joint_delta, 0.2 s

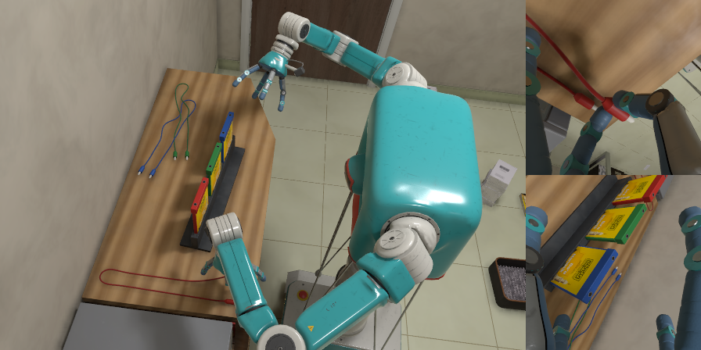R joints 45 59 -12 121 95 -77 52, 435 -187 279, 30 70 -65, 92 -4 39, 126, tips 0 -73 123, 72 0 123, 0 72 123, -72 0 123. L joints 52 57 -49 111 -99 99 -28, 402 264 63, -10 -1 -99, 5 -100 1, 6, tips 0 9 122, 77 0 121, 0 -11 121, -78 0 120. Torso joints 467. Base. Camera 286 829 1196, 7 -62 -78, -98 -19 6

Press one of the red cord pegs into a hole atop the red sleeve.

R499500501500500500499500 L571489447494548506563494t500476481i499500500m500534471r503500501
